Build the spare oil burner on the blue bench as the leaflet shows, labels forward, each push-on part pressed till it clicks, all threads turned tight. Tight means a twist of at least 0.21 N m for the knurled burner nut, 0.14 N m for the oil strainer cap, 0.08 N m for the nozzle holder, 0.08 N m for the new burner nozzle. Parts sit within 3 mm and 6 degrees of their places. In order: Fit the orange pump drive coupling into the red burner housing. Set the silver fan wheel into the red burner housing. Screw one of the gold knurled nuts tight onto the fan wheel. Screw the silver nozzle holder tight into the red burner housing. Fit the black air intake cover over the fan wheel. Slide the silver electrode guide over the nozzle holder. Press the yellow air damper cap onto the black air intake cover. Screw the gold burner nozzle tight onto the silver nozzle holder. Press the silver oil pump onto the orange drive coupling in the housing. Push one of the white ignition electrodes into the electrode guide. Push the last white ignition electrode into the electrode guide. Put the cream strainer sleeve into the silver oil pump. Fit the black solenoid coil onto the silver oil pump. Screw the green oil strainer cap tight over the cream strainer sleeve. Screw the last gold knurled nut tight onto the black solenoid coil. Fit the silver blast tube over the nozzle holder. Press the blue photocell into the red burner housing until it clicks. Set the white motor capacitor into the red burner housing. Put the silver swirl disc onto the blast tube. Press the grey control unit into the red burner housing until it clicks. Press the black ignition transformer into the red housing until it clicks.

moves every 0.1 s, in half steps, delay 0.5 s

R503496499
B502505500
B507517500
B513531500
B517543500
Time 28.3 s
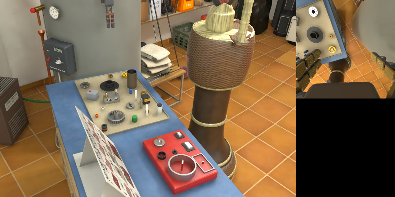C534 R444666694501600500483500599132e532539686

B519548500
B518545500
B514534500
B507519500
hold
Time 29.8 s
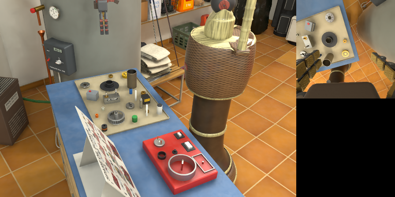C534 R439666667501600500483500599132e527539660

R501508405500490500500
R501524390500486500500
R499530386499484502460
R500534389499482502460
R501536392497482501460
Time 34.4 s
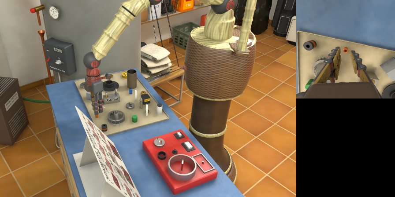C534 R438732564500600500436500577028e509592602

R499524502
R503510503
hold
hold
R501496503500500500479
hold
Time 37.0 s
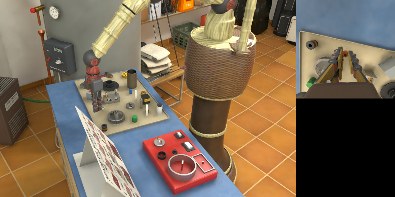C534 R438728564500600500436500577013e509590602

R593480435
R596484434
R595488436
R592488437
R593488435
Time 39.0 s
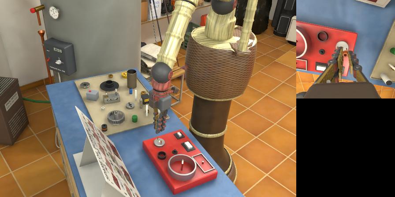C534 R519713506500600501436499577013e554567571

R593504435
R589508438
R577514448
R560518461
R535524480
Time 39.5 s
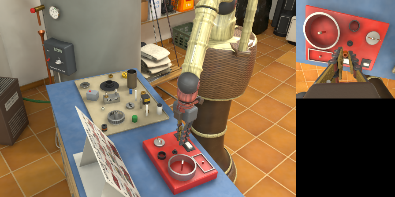C534 R543714489500600501436499577013e568571562

R514526493
R504516502
R501504503
hold
hold
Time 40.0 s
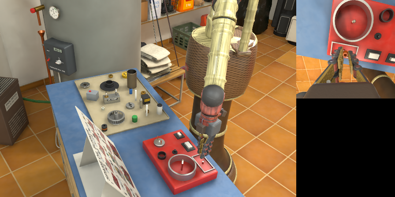C534 R562718475500600501436499577013e580579554

hold
hold
R505504509
R506514516
R507522514
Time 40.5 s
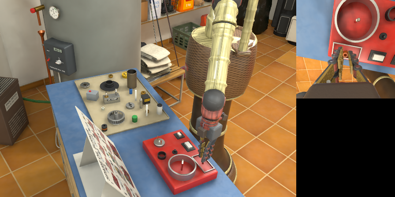C534 R563721475500600500436500577013e580582553

R504522506
R503522503
R501522503
hold
hold
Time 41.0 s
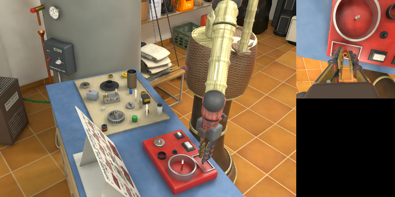C534 R564724476500600501436500577013e581582553

R503498503
hold
R503498503500500500510
hold
hold
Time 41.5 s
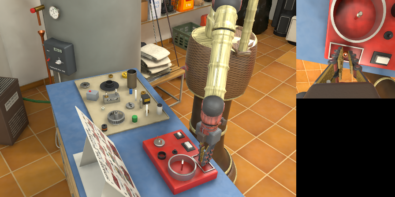C534 R564729476500600501436500577013e580586552

hold
hold
hold
hold
hold
R501474503
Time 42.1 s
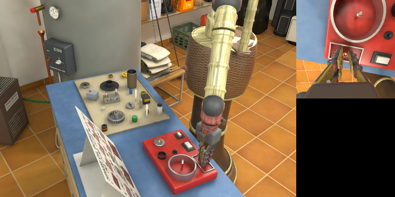C534 R564729477500600500436500577017e580586552

R498454504
R486438513
R472442529
R448452550
R427464564500500500511
R416478575
R415484577
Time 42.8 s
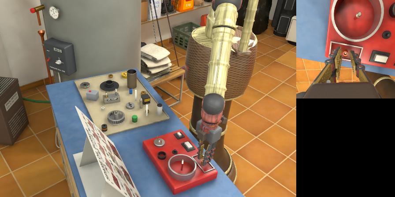C534 R564725476500600500436500577023e581583553

R416488575
R418490576
R416492575
R415496577
R414498579
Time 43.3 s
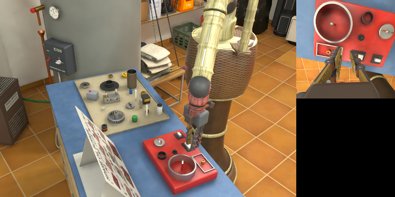C534 R549715489500600500436500577023e572571561

R415498577
R416498575
R417502578
R417504578
R415502577
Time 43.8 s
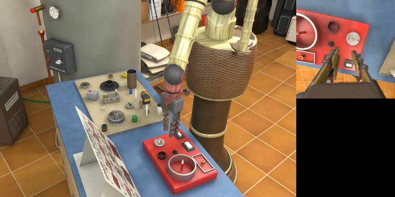C534 R527714507501600500436501577034e559565571

R416504575
R416506575
R416508575
R417508578
R417510578
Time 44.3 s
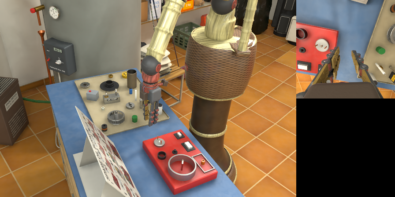C534 R505715526501600500436501576034e546564580

R418514574
R426518566
R439522557
R460524537
R481526520
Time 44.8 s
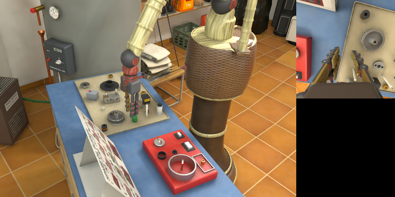C534 R482717545501600500436501576034e533567591

R498516506
hold
hold
hold
R500496504
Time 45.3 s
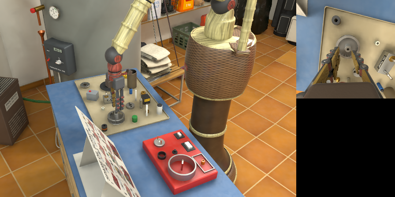C534 R465723560501600500436501577034e522574599

hold
hold
R501496503
hold
hold
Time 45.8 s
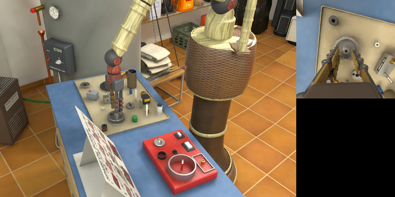C534 R464726560500600500436500576034e521575599

R501508503
R503522503
R503530503
R501528503
R501522503
R503516503
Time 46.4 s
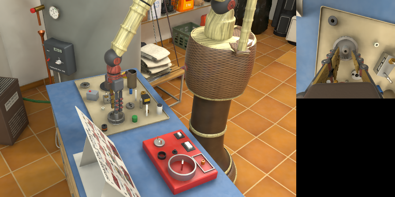C534 R464726561500600500436500577034e521575599

R501506503
hold
hold
R504496502499500502476
hold
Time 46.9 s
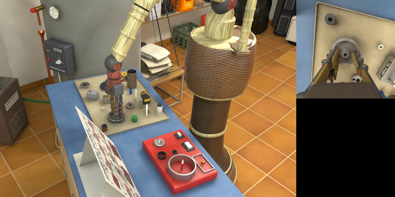C534 R464733561501600500436500577034e519581598

hold
R501494503
hold
hold
hold
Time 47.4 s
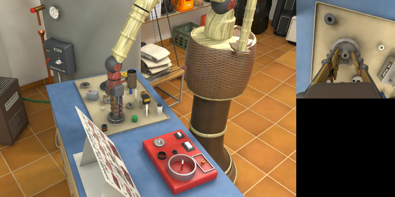C534 R464734561500600500436500577034e519582597

hold
hold
hold
hold
hold
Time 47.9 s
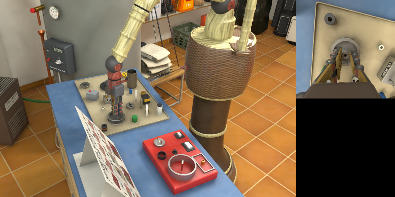C534 R464734561500600500436500577020e519582597

hold
hold
hold
hold
R504496502
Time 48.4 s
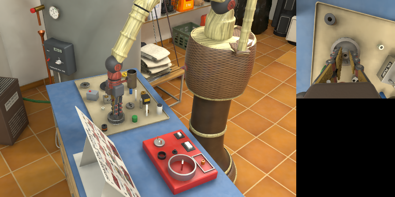C534 R464734561500600500436500577019e519582597

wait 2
R502496501
hold
R502492501
R504476502
R504454500
R518436484
R534430467
R550434443
R558444429
R563454423
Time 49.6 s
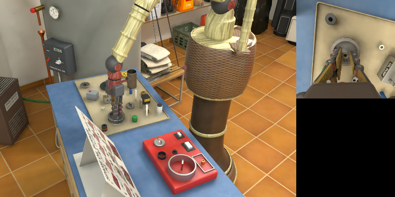C534 R464733561500600500436500577019e520580597

R565460424
R566462422
R568466422
R567468420
R568472418
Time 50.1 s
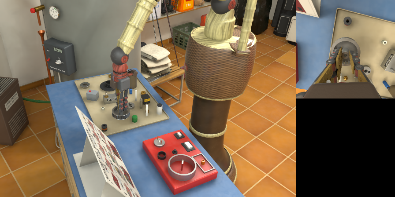C534 R473718550499600500436499577019e528569594

R569474419
R569476419
R569476421
R569476419
R571480421
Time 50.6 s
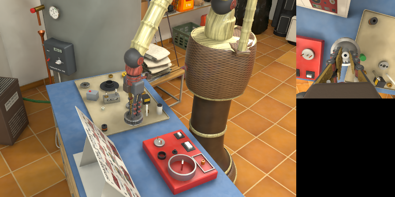C534 R490710530499600500436499577019e540564584

R570482419
R570482419
R570484419
R570486419
R570488419
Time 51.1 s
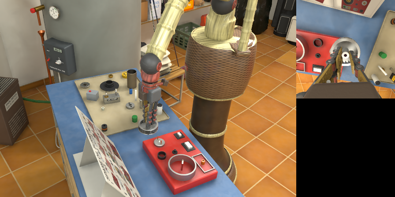C534 R507704508499600500436499577019e551565575

R570494419
R565498424
R555508438
R541516455
R525524476
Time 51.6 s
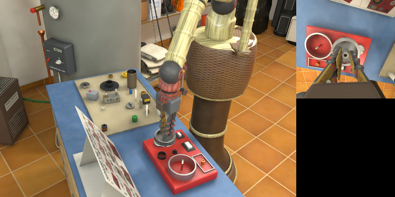C534 R525701487499600501436499577019e562569565

R509524493
R503514503
R500502504
hold
hold
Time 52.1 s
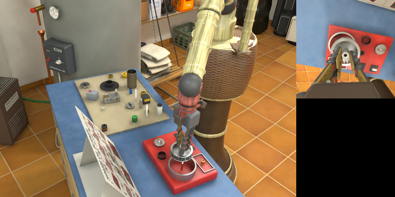C534 R540703469499600501436499577019e570580555

R504502502
R503508503
R503512503
R501510503
R503510503
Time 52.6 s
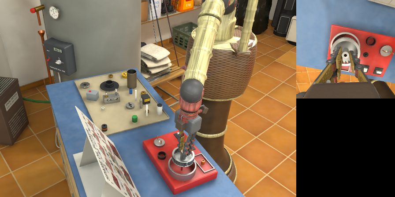C534 R541707467499600500436500577019e570583554

R502508505
R502504505
hold
hold
hold
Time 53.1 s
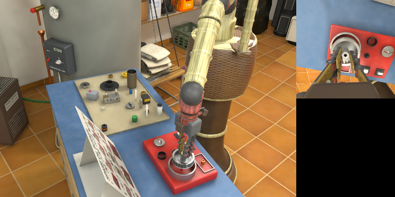C534 R541710467499600500436500577019e570585553

R503506503
R503518503
R503528503
R501528503
R501526503
R501524503
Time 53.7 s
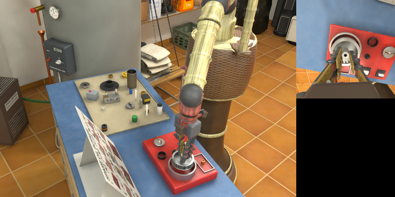C534 R541712467499600500436500577019e570586553

R503524503
R503520503
R503510503
hold
hold
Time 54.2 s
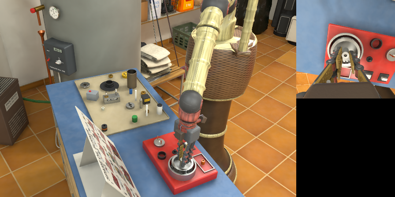C534 R541719467499600500436499577019e569591552

R502498505500500500510
hold
hold
hold
hold
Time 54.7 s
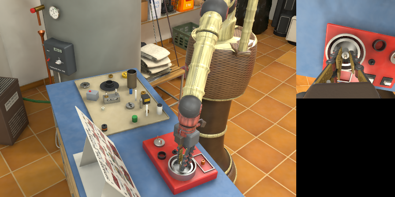C534 R541724467499600500436500577019e569595551

hold
hold
hold
R501478503
R501458503
